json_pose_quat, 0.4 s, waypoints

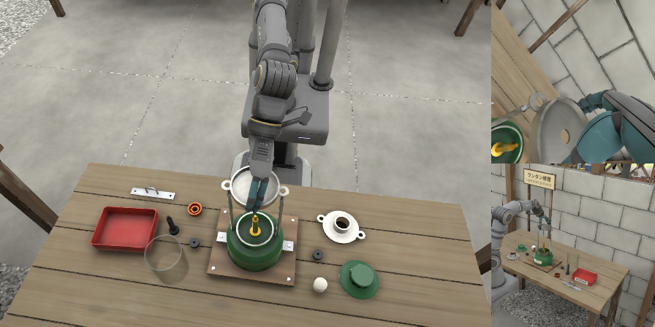R 549 0 310, 1 -17 -98, 100 1 1, 81, tips 13 -15 101, 17 93 102, 4 93 104. Base. Camera 907 44 868, -59 -11 -80, -15 99 -2
{"arm": {"position": [0.549, 0.000, 0.310], "rotation": [0.066, 0.700, 0.709, -0.057], "gripper": 0.081, "thumb": [0.013, -0.015, 0.101], "index": [0.017, 0.093, 0.102], "middle": [0.004, 0.093, 0.104]}, "base": [0.000, 0.000, 0.000]}

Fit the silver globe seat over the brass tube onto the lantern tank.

{"arm": {"position": [0.550, 0.000, 0.309], "rotation": [0.069, 0.700, 0.708, -0.060], "thumb": [0.011, -0.006, 0.103], "index": [0.016, 0.082, 0.105], "middle": [0.004, 0.086, 0.105]}}
